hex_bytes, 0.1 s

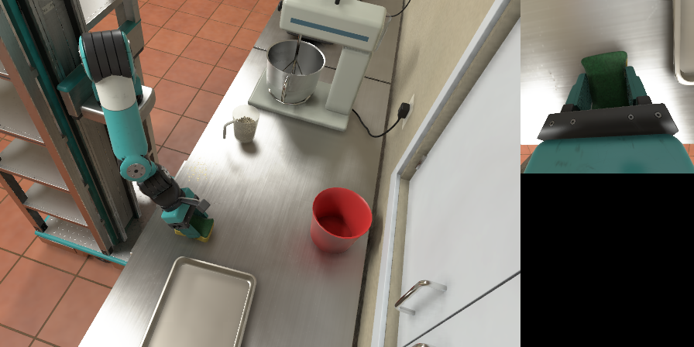R -91 916 529, 53 83 -15, -25 -1 -97, 53. Camera 942, 7 78 62, 100 -9 0

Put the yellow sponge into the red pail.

7A97D87C47FD7F8817765
